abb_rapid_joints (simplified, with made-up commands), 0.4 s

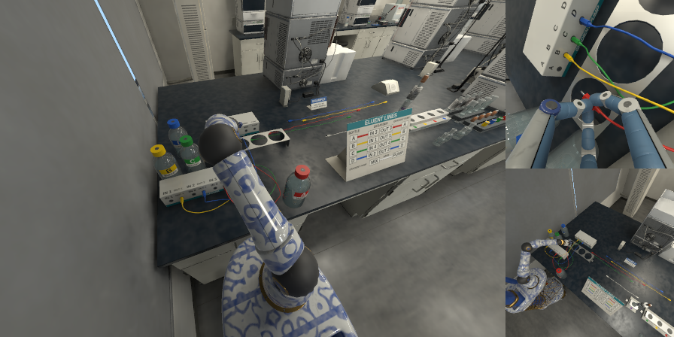R joints -25 46 -36 87 61 26 134, 733 10 113, 59 1 -81, -81 -2 -59, 0, tips 0 -4 139, 11 2 143, -10 2 143. Torso joints 496. Base. Camera 13 124 717, 62 -23 -75, -35 -94 0
MoveAbsJ [-24.5,46.3,-36.3,87.1,60.9,25.9,134.4], v10, fine, tool0;
g_MoveTo 0.4;
Set_thumb [0.0,-3.5,138.8];
Set_index [10.5,2.1,143.0];
Set_middle [-10.1,2.4,142.7];
Set_torso [495.6];
Set_base [0.0,0.0,0.0];

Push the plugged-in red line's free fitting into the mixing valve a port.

MoveAbsJ [-20.8,62.8,-42.2,58.4,56.0,37.1,152.2], v300, fine, tool0;
g_MoveTo 19.3;
Set_thumb [0.0,9.5,129.6];
Set_index [-18.7,-10.7,118.4];
Set_middle [18.9,-10.6,117.6];
